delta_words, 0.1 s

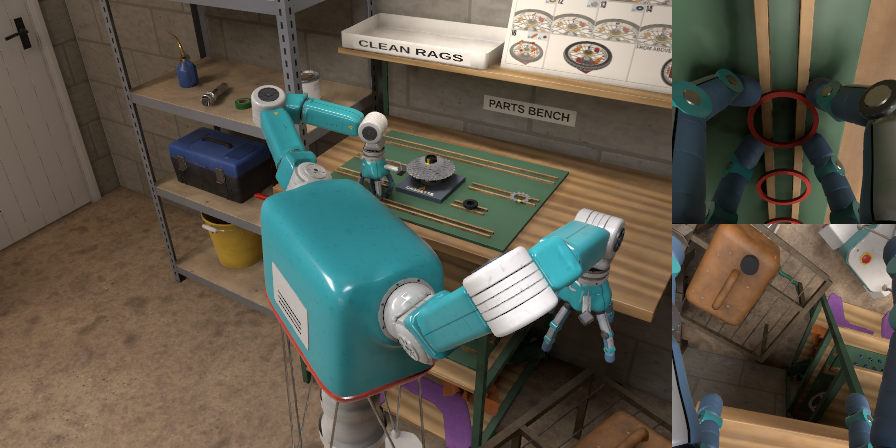R 377 821 850, 0 100 0, -44 0 90, 126, tips 0 -73 123, 72 0 123, 0 72 123, -72 0 123. L 44 938 1559, -1 100 0, 15 0 -99, 39, tips 0 26 123, 26 0 123, 0 -26 124, -26 0 124. Base. Camera 1824, -4 55 83, 100 7 0

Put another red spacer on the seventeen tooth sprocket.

R right 0i500500500r500500500 L right 5 up 19 away 1 close 15t500500499i498500500m500504498r503500498 B500500500
